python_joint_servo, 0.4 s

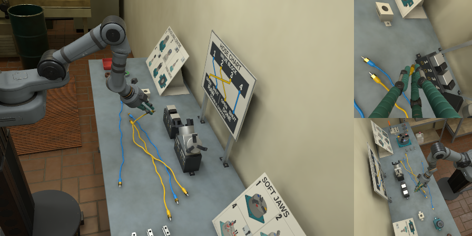R joints -10 21 49 139 -13 -55 99, 629 57 97, 60 24 -76, 71 28 64, 16. Torso joints 877. Base. Camera 325 -1077 1025, 29 72 -63, 95 -29 11
arm.servo_j([-0.181, 0.358, 0.848, 2.429, -0.235, -0.955, 1.726])
arm.gripper.move(0.016)
torso.move(0.877)
base.move(0.000, 0.000, 0.000)

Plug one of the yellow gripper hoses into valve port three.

arm.servo_j([-0.323, 0.635, 1.096, 2.460, 0.159, -1.511, 1.854])
arm.gripper.move(0.000)
